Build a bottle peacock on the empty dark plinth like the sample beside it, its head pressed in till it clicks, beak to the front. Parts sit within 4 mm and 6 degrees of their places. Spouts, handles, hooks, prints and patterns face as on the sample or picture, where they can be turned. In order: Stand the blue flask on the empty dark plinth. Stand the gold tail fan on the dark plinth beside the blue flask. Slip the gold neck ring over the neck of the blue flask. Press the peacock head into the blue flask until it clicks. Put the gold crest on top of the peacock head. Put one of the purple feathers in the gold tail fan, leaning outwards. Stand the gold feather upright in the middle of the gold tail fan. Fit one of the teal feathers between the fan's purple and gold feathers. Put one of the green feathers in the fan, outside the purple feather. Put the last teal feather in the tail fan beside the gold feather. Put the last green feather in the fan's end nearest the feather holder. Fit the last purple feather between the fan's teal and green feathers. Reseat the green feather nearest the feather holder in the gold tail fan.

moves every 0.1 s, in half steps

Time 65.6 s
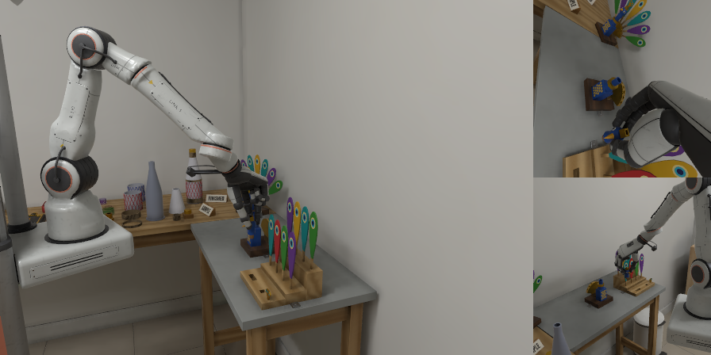C513 R487602535523597490534501594020t521545676i534588678m508586678r486561580l469560572e384473508

R487464593
R490462592
R492464591
R498466589504502500500
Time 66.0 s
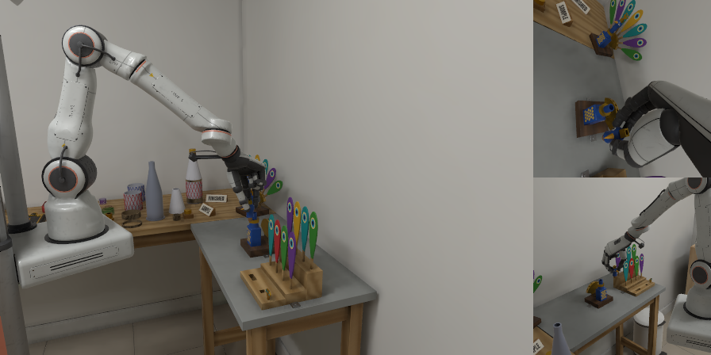C513 R485594556523597490534501594020t521545676i534588678m508586678r486561580l469560572e379472512

R504470586
R508482570
R509494555
R507506533
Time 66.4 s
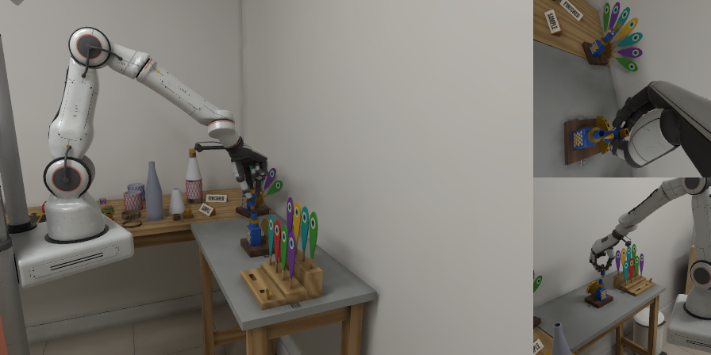C513 R486591571523597491536500593020t521545676i534588678m508586678r486561580l469560572e381473515

R503516515
R501516503
R501512498
hold
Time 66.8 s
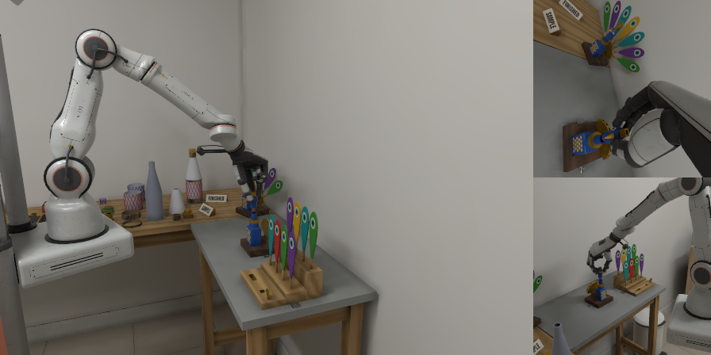C513 R487594574523597491535500594020t521545676i534588678m508586678r486561580l469560572e384474517

R498500499
hold
hold
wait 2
R499498497
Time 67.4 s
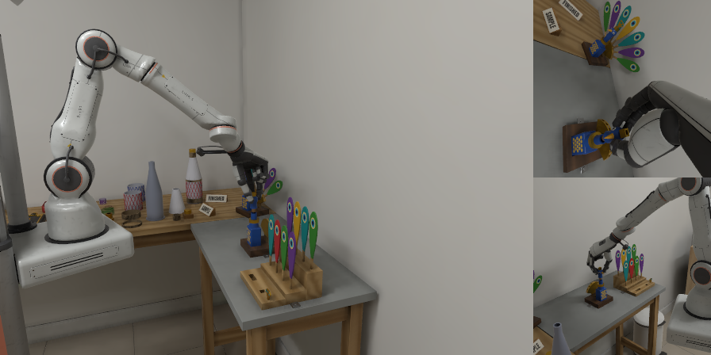C513 R487594574523597492535499594020t521545676i534588678m508586678r486561580l469560572e384474517

hold
R499498497
Ri496477491m500482492
hold
hold
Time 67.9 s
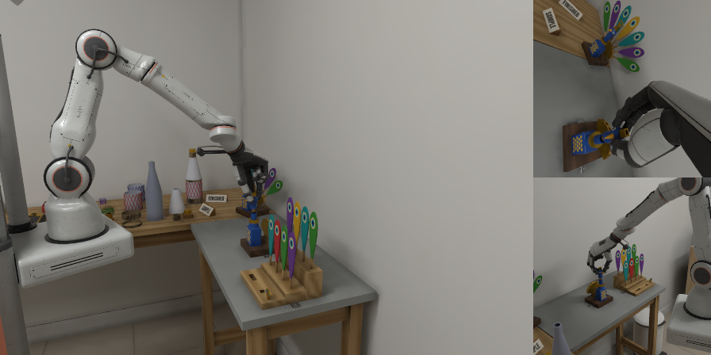C513 R487594574523597492535499594020t521545676i535587678m509587678r486561580l469560572e384474517

R499498497500502500500t505535487i495479493m499484493r499501499
R499500497t504528490i496483494m499487494
R499502497501500503500
R499504497
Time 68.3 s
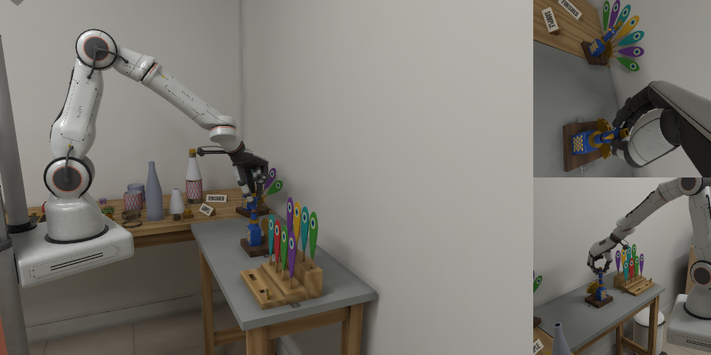C513 R487595573523597492536500593021t521545676i534587678m509587678r485561579l469560572e385474517

R501504498
R498504499
R498506499
R498508499
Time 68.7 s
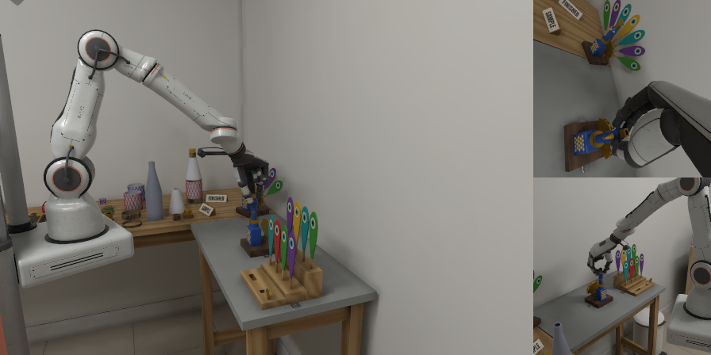C513 R487596573522597492536500593021t521545676i535587678m509587678r485561579l469560572e386474517

R498510499
R498512499t505532489i496481493m499486494
R498514499t506536487i496479493m499484493
R498512499t506539484i495477491m499483492
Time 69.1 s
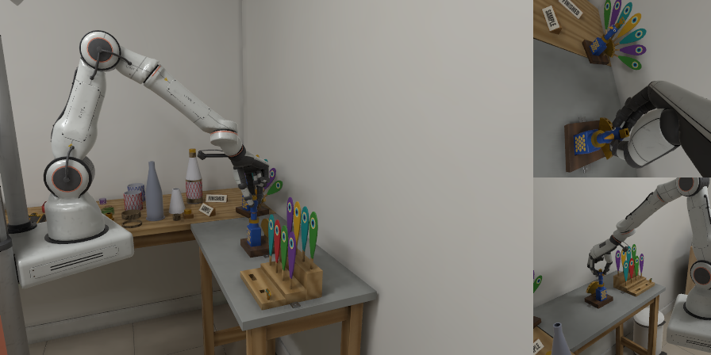C513 R487598573522597492536499593021t521545676i534587678m509586678r485561579l469560572e387475517

R496516498t506540484m499482492
R498518499
R499522497
R499518497
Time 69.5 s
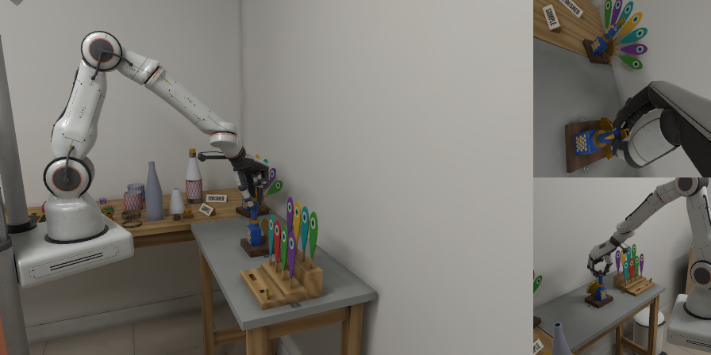C513 R488599573522597492536499593020t520545676i533587678m508586677r485561579l469560572e388475518

R497524496t505540484i497479492
R500500500500500500500
hold
hold
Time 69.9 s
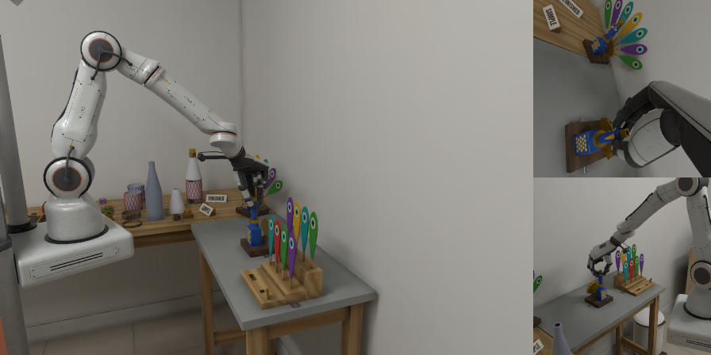C513 R488599574523597492536499593020t520545676i534587678m508586678r485561579l469560572e387475518

hold
hold
hold
R498498499
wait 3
Rt505534488i497482494m500484493
Rt502515496i499492498m500493497
Rt500499500i500501500m499500500
Rm500501500
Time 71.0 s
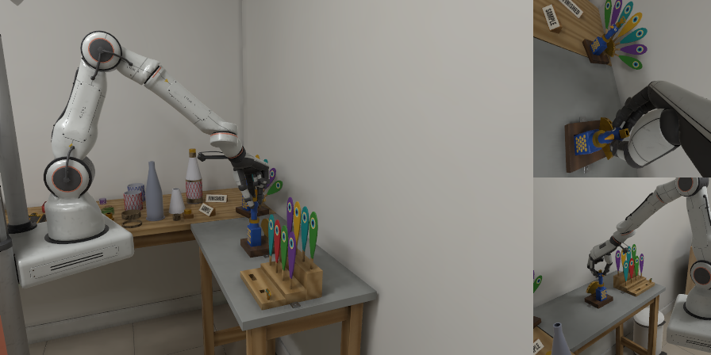C513 R488599573522597492536499593022t520544677i534588678m508587678r485561579l469560572e387475518

R500500500t500499500i499502500m500502500
Rt500499500i500502500m500502500r501500500l499500500
Rt500497500i500504500m500505500r501500501l499500501
Rt501494500i500506500m501507500r501499502l500499502
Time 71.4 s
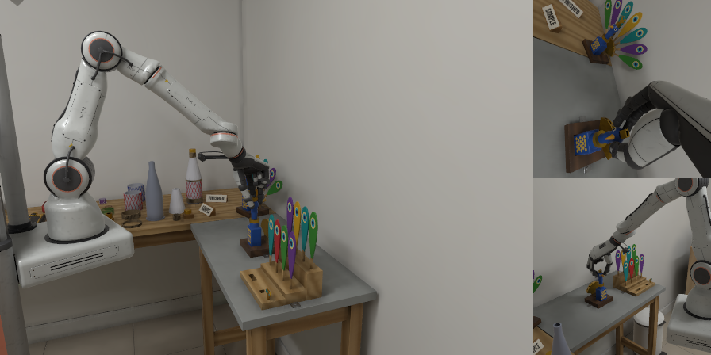C513 R488599574522597492536499593028t520541677i534591678m508590678r486561579l468560572e387475518

Rr500497509l501497507
Rt501498500i500502500m501503500r499498506l502497509
Rr500496506l501499505
Rt501501500r500497505l501501504
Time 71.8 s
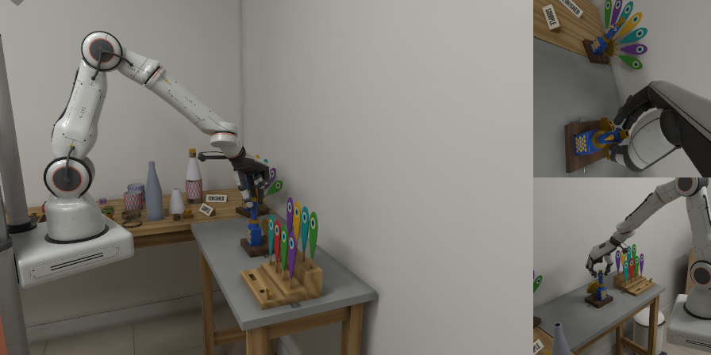C513 R488599574522597492536499593037t521537677i534595678m509596678r486558587l469556581e387475518

Rl501500502
Rr500500503l500500502
Rr500501502l500499502
hold
R497494496r500501502
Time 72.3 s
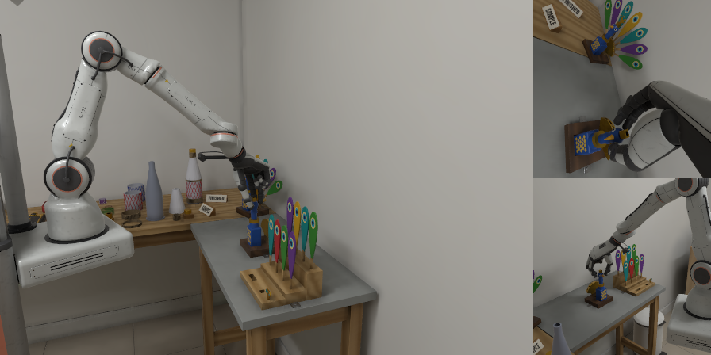C513 R488599574522597492536499593037t521537677i534595678m509596678r486556592l469556584e387475518

R496486495l501499501
R494474494499502502500
R492464494
R483462484498504499500
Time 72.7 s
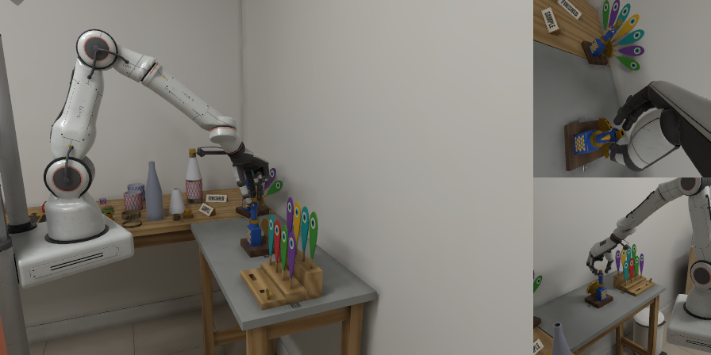C513 R487595573522597492537500593037t521537677i534595678m509596678r486557594l470555585e384474516

R470470471497510496500
R454488455498516495500
R442506442497518494500
R445520432494520494500
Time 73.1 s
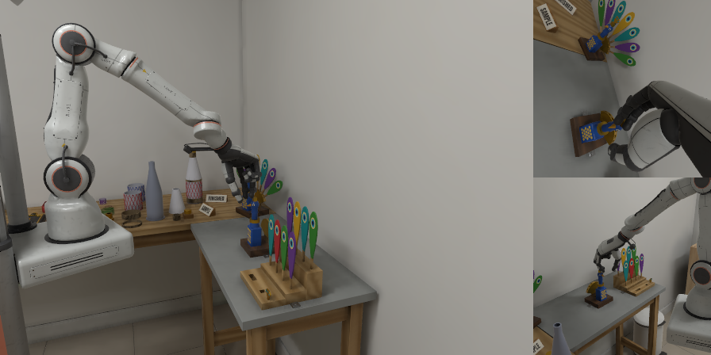C513 R478591564524596488546499589037t521537677i534595678m509596678r486557594l470555585e370471511

R457526427494522494500
R480532422494522494500
R501536417494520494500
R515534424494518494500
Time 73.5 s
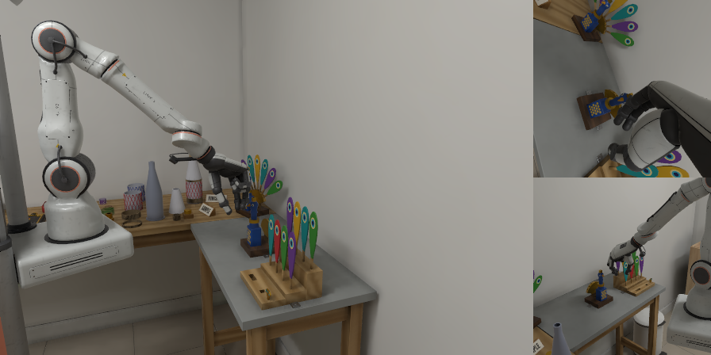C513 R473597547527594481560499580037t521537677i534595678m509596678r486557594l470555585e362470508

R519530438495514497500
R519528447495512497500
R520524449496512495500
R518522453496512495500
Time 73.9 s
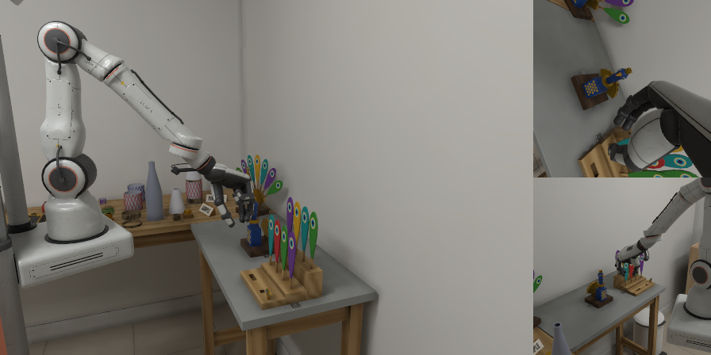C513 R477603534527593476568500574037t521537677i534595678m509596678r486557594l470555585e366470509

R517520455497512496500
R516518457497510496500
R518518453496510495500
R518518449496512495500
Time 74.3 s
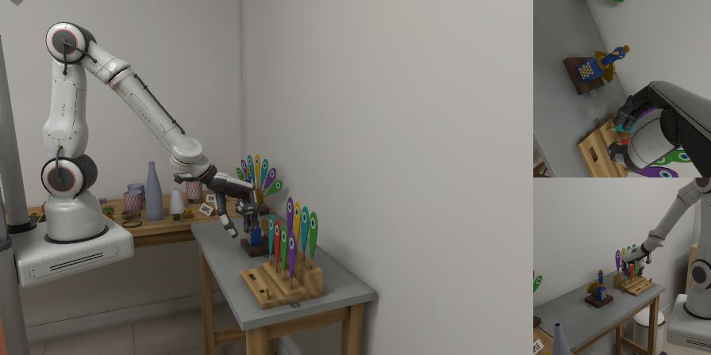C513 R480607524527592472574499568037t521537677i534595678m509596678r486557594l470555585e372471509

R521520443496514495500
R525522436496514495500
R529528425495516493500
R533534413495520493500
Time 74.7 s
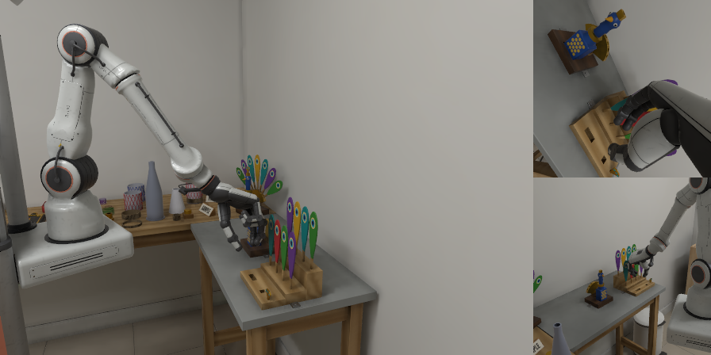C513 R485613510526591467581498559037t521537677i534595678m509596678r486557594l470555585e381472508

R534536410495522493500
R535534412493520492500
R534536414493520492500
R532538422495518493500
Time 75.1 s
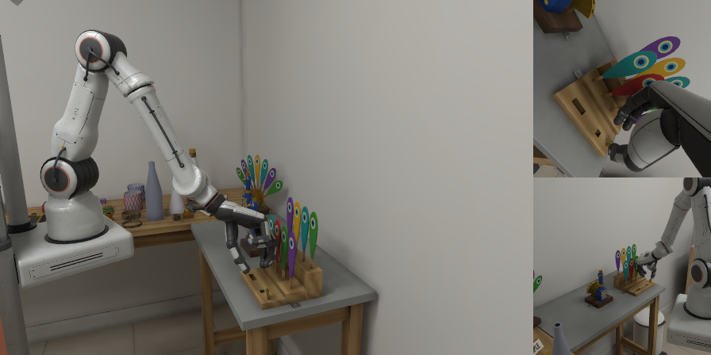C513 R493622490524588460589496546037t521537677i534595678m509596678r486557594l470555585e394477504

R527542437495516493500
R520542458494510494500
R514538478496506495500
R508532493
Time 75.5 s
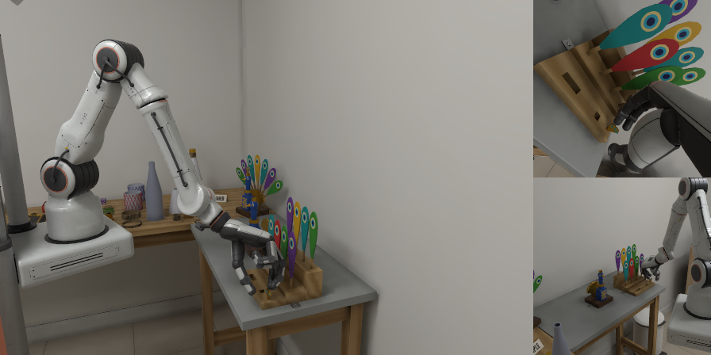C513 R497631480523587456592495538037t521537677i534595678m509596678r486557594l470555585e406483500

R504522500
R502512501
R499504502
R499500502
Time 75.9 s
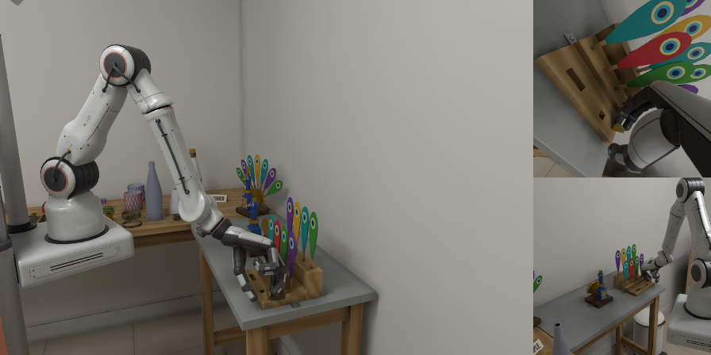C513 R498635479524586456592494538037t521537677i534595678m509596678r486557594l470555585e409485499

hold
hold
hold
hold
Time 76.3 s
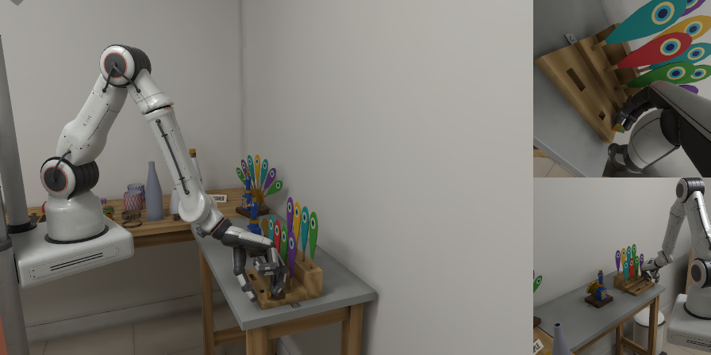C513 R498635480524586455592494538037t521537677i534595678m509596678r486557594l470555585e409485499

R499498502
hold
hold
hold
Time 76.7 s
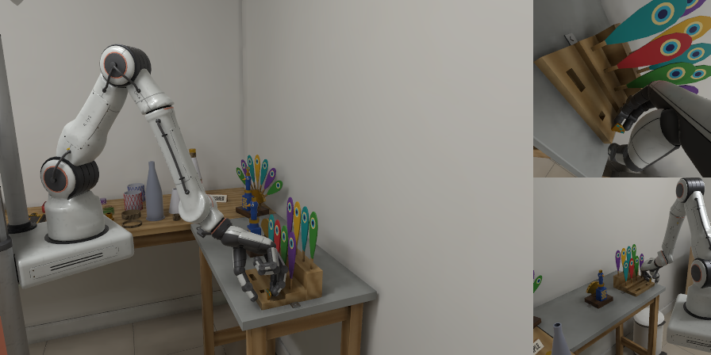C513 R498635480524586456592494538037t521537677i534595678m509596678r486557594l470555585e409485499

hold
hold
hold
R497500501
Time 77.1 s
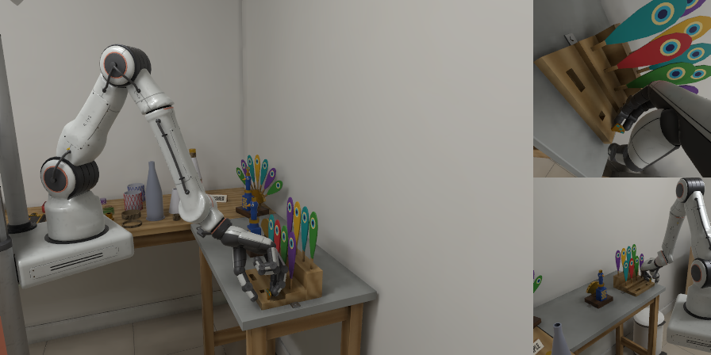C513 R498635480524586456592494538037t521537677i534595678m509596678r486557594l470555585e409485499

hold
Rt500503500i500495500m500496500
R501498503t500505500i500494500m500495500
R503498504i500494500m500495500
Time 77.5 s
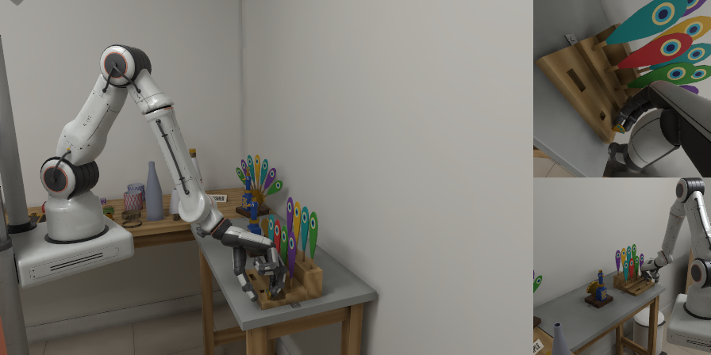C513 R498635480524586456592494538031t521540677i534591678m509593678r486557594l470555585e409485499

R504498505t500504500i500494500m500495500
R506498506t500504500i500494500m500495500
R508498506t500504500i500494500m500495500
R509498505t500504500i500493500m500495500
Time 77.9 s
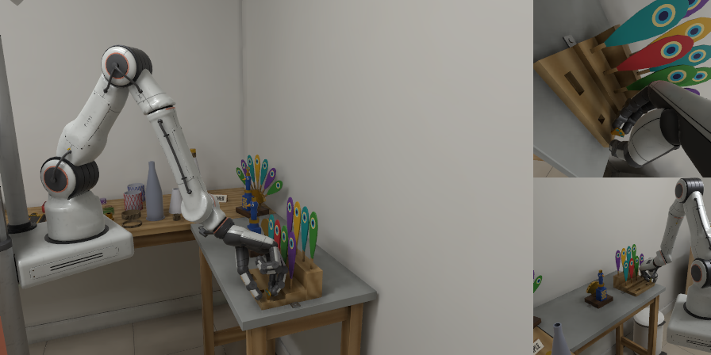C513 R499635481524586456592494538020t522544677i534584678m509587678r486557594l470555585e410486500

R507498504t500504500i500494500m500495500
Rt500504500i500494500m500495500
R499500502t500505500i500494500m500495500
Rt499505500m500494500
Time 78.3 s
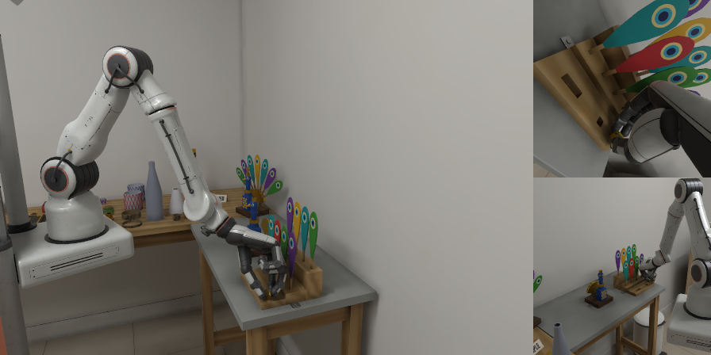C513 R501634482524586455592494538007t522550677i534576679m509580678r486557594l470555585e411486500

Rt499505500i499498499m500494500
Rt500505500m500495500
Rt500503499i499495499m500499499
Rt501508497i499492498m500497498r499501497l500501497
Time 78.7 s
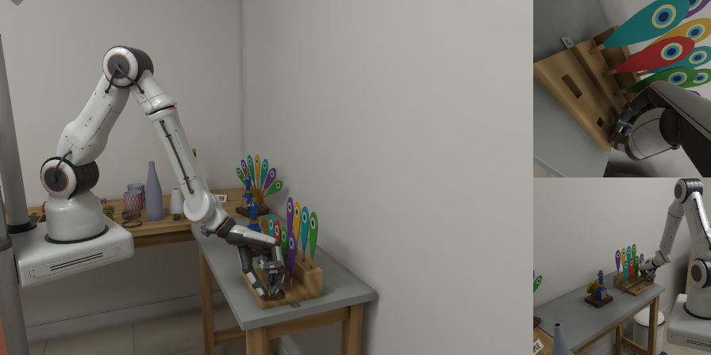C513 R501635482524586456592494538001t521553677i534575679m509576679r486557594l470555585e411486500

Rt502513495i498490497m499495496r500500496l501500496
Rt502515495i498490496m499493496r500500496l501501496
Ri497490496r500500496l501501496
Rr500500496l501501496
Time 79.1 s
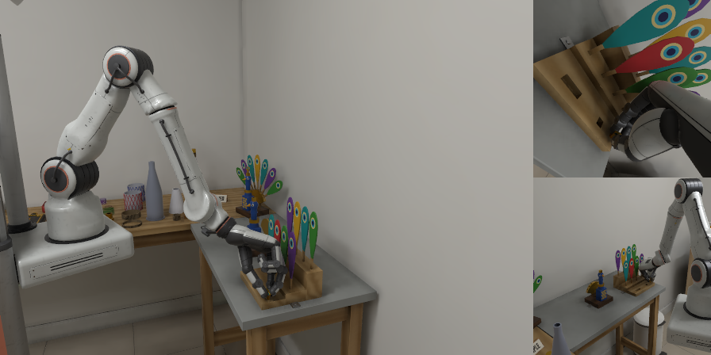C513 R501634482524586456592494538000t521554676i534574679m509575677r486557589l470557580e411486500

Rr500501496
Rr500501496l500501497
Rr499501496l500500497
R496494498r499501496l500501497
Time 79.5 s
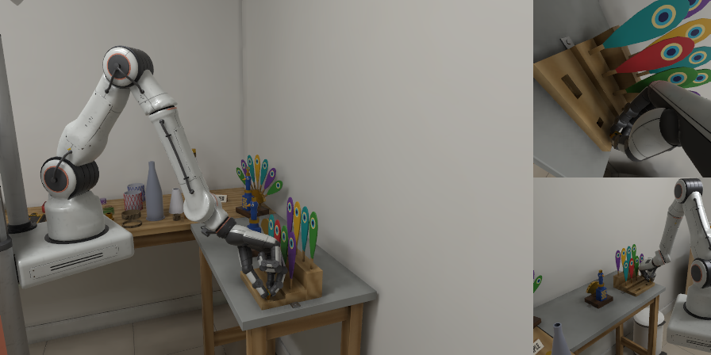C513 R501635482524586456592494538000t521554676i534574679m509575677r487557584l470558576e411486500

R496488498
R498476499t501515495r500502498l500501498
R497466501
R494458503
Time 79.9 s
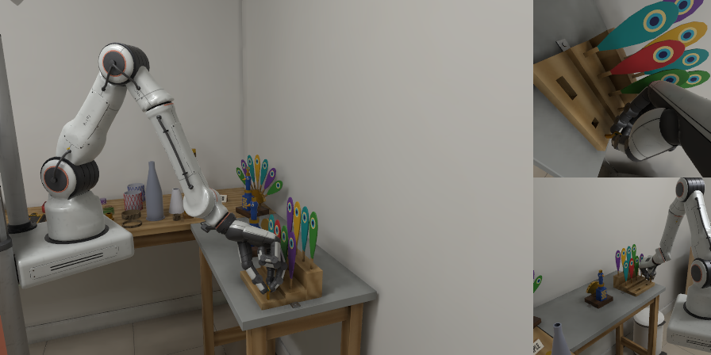C513 R501631482524586456592494538000t521554676i534574679m509575677r486559581l469559573e407484501

R485456510t501510497i499493498m500496499r499502498l500501499
R474454523
R462458537
R453458550t502512496i498493497m499494497
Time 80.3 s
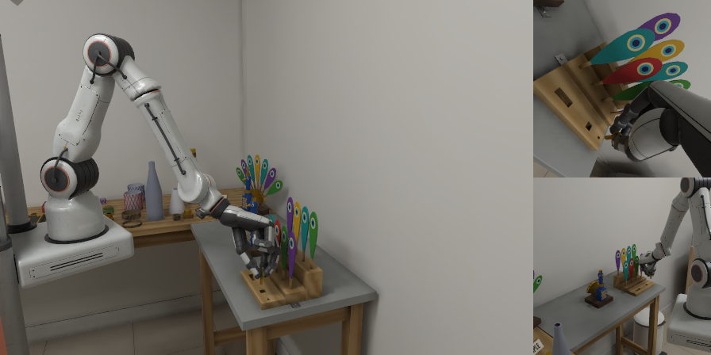C513 R497622485524586456592494538000t521554676i534573679m509576678r486561579l469560572e396478504

R451460562t502514496i497492497m499493497
R459460573t502515495m499492496
R467460580501498503500
R476458583i498491497m500493497
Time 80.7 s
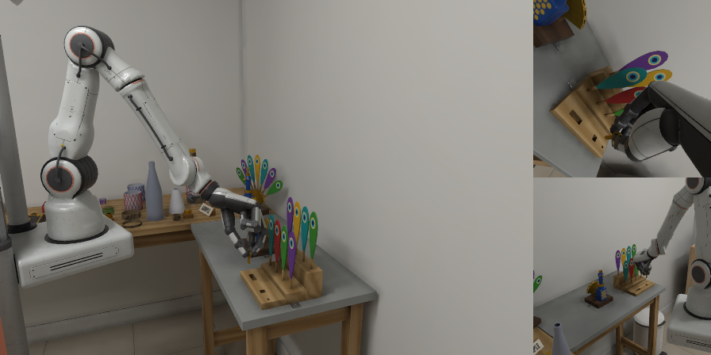C513 R487612502524586455592494538000t521554676i534573679m508575678r485561579l469560572e381473509

R484458586
R486460586
R489458585
R488456586
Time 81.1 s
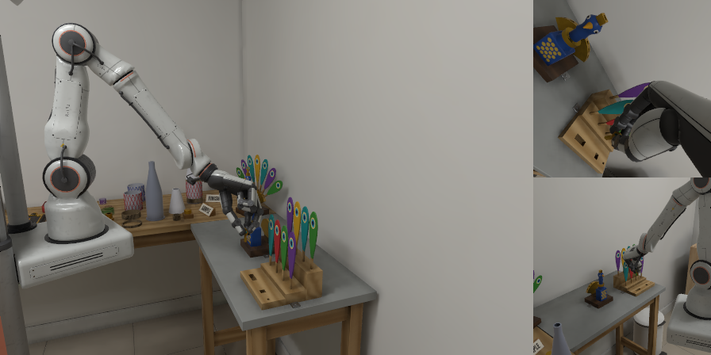C513 R484603521524586456592494539000t521554676i534572679m509575678r485561579l469560572e372471512

R487456588
R485458587
R485458587
R487456588
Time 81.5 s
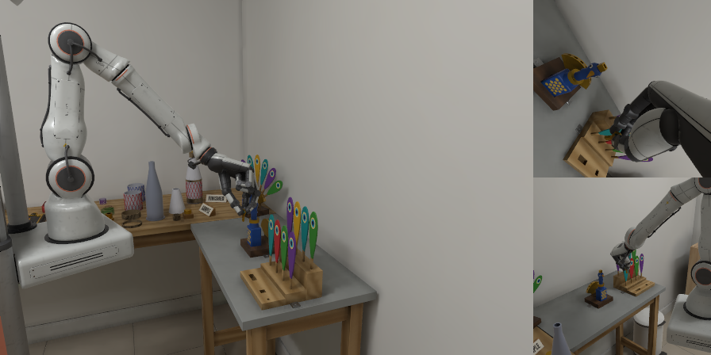C513 R481593540524586455592494539000t521554676i534572679m509575678r485561579l469560572e368470512

R489456589
R498458585500498500500
R508460583
R520464581
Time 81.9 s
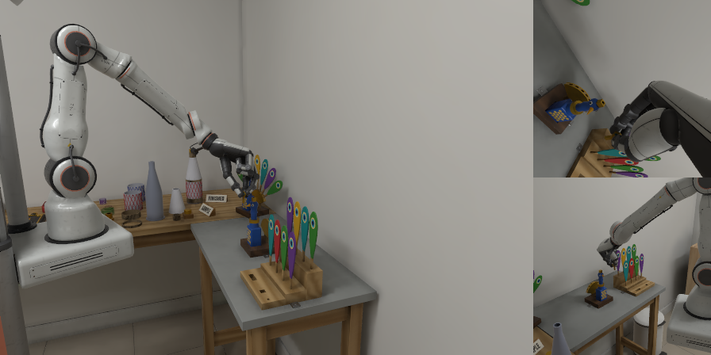C513 R481584560525586455592494540000t521554676i534572679m509575678r485561579l469560572e370471516

R529472574501500503500
R527484560t503513496i498493497m499494497
R524496544t503512496i498494497m499495497
R514508525t503513496i498493497m499494497
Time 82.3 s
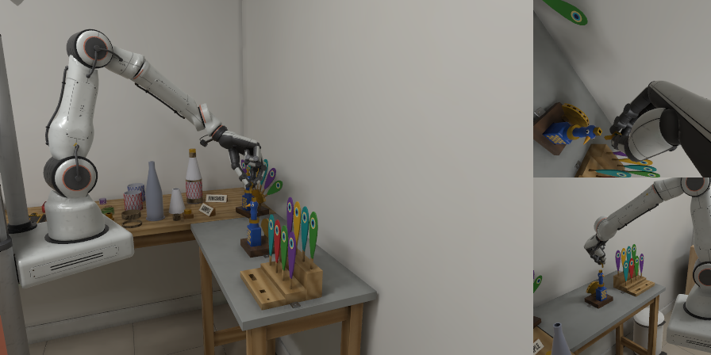C513 R486580574523586455592496539000t521554676i534573678m509575678r485561579l469560572e377473523

R507516508t502512497i498494498
R502514501t502511497m500495498
R499510497
R499504497501498498500
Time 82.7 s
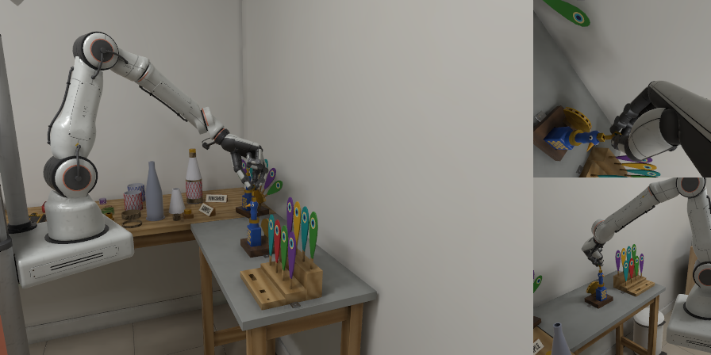C513 R487584575524586455592495540000t521554677i534573679m509576678r485561579l469560572e379474526

hold
R499498497
hold
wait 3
R500498496
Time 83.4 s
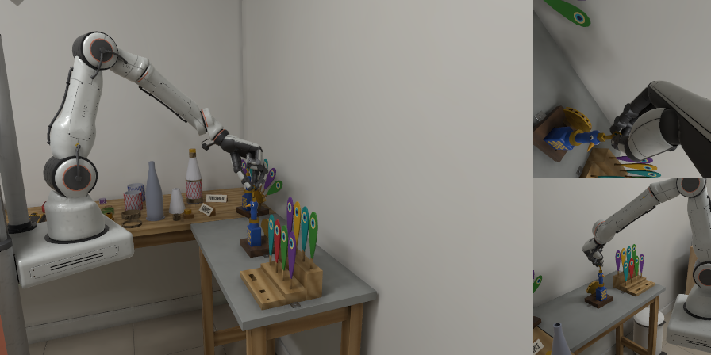C513 R488584575525586456591495540000t521554677i534573679m509576678r485561579l469560572e379474525

hold
hold
hold
R498500499501500498500
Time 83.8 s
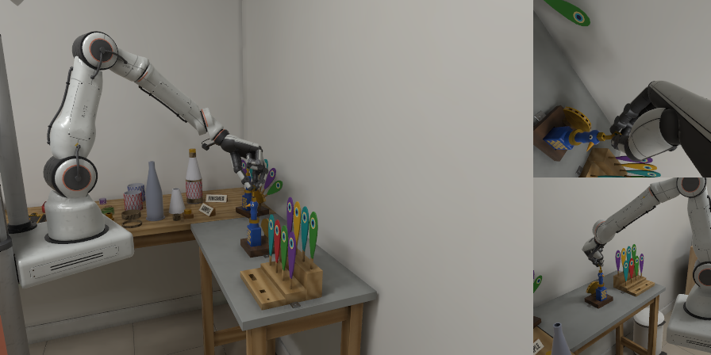C513 R488584575525586456591494540000t521554677i534573679m509576678r485561579l469560572e379474525

R496500498503500495500
R497502496504500493500
R497504496503500495500
R499506497502500496500
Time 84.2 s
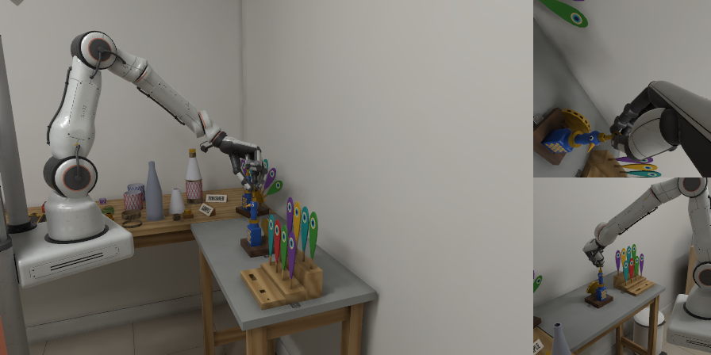C513 R488585575528586457591490540000t521554677i534573679m509576678r485561579l469560572e378473525

R498506499
R498508499
R499512497t503512496i498493497m499494497
R499498497500500500500t504515495i498492497m499493496
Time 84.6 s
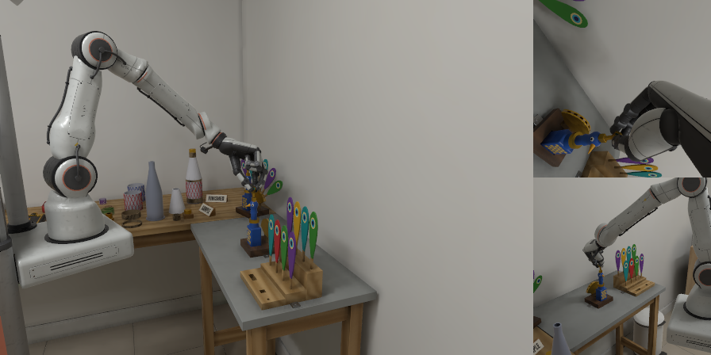C513 R488585575529586458591489540000t520554676i534573678m509576678r485561579l469560572e378474525

Rm499492496
hold
Ri497491497
hold
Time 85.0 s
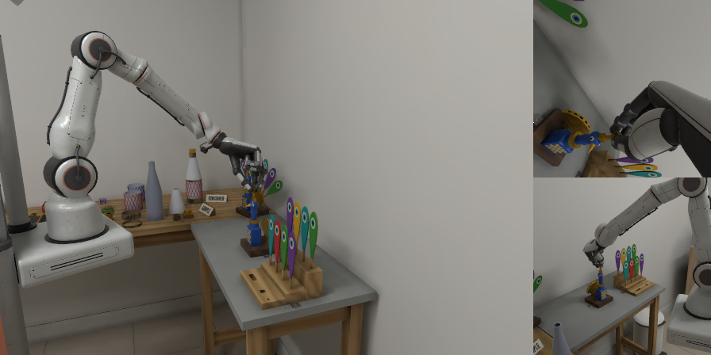C513 R488585575529586458591489540000t521554676i534573679m509575678r485561579l469560572e378474525

hold
Rt503513496i498492497m500494497
R498500499t503511497i499493498m500495498
R498502499
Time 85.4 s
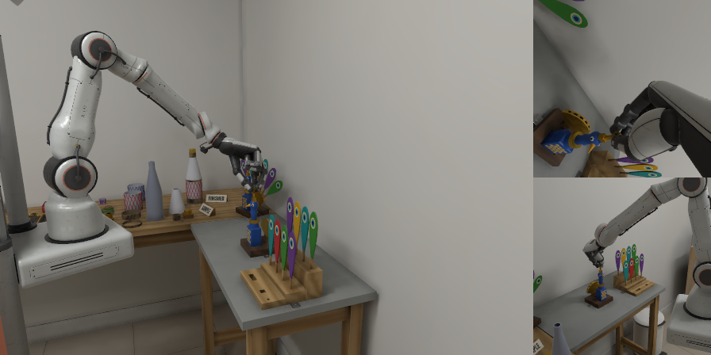C513 R488585575529586458591489540000t521554677i535573679m509575678r485561579l469560572e378473525

R499506497
R499508497
R499508497
R499508497501500498500t503513496
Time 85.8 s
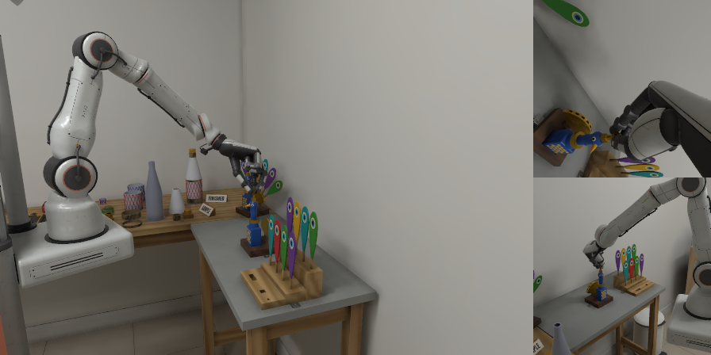C513 R488587575529586458591489540000t521553677i535572679m509575678r485561579l469560572e379474526

R499510497t503514495i497494497m499494497
R498512499t503516495i497493497
R498510499m499493496
R499498497i499495498
